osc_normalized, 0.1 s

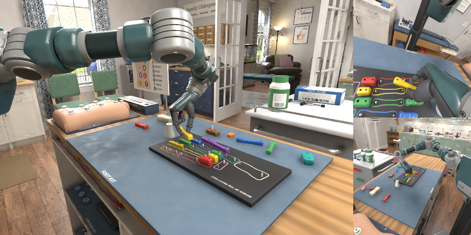R 222 -533 92, -24 -8 -97, -33 94 1, 1, tips 15 35 124, 16 58 125, 6 45 63, -10 43 56, -22 41 51. Base. Camera -478 -523 362, 95 2 -30, 1 -100 -4

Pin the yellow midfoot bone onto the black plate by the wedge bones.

[-0.064, -0.047, -0.033, -0.005, -0.005, 0.164, 1.00, 0.000, 0.000, 0.000, 0.000, 0.000, 0.000, 0.000, 0.000, 0.000, 0.000, 0.000, 0.000, 0.000, 0.000, 0.000, 0.000, 0.000, 0.000]
